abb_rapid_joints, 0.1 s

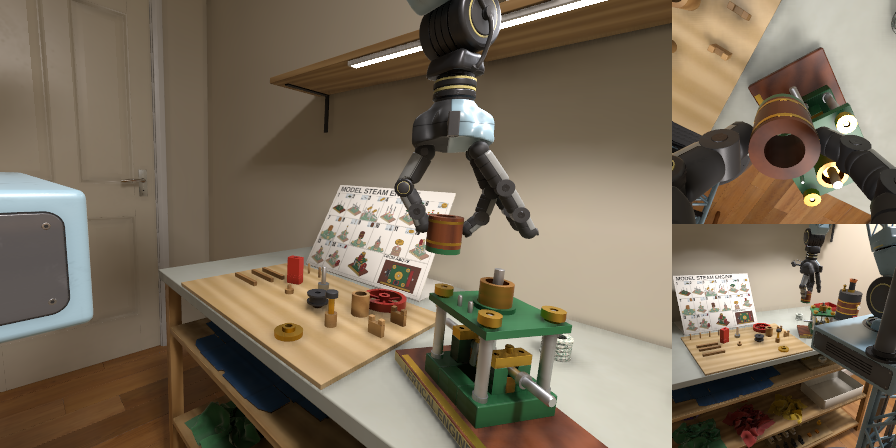R joints 2 23 -13 116 7 40 45, 615 -138 1035, 2 -2 -100, 43 -90 3, 42, tips 0 -34 175, 30 108 170, 0 31 178, -30 106 171. Torso joints 547. Camera 132 -349 1096, 73 66 -15, 68 -74 5
MoveAbsJ [2.4,23.0,-13.3,116.5,6.6,40.0,44.7], vmax, fine, tool0;
g_MoveTo 41.8;
Set_thumb [0.0,-33.8,175.1];
Set_index [30.3,108.2,170.2];
Set_middle [0.0,31.3,177.7];
Set_ring [-30.3,106.5,171.2];
Set_torso [546.8];

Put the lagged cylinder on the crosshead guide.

MoveAbsJ [6.5,20.9,-14.9,117.3,6.2,41.2,40.6], vmax, fine, tool0;
g_MoveTo 26.9;
Set_thumb [0.0,-5.3,165.3];
Set_index [30.3,108.1,170.4];
Set_middle [0.0,-11.7,158.6];
Set_ring [-30.3,106.1,171.4];
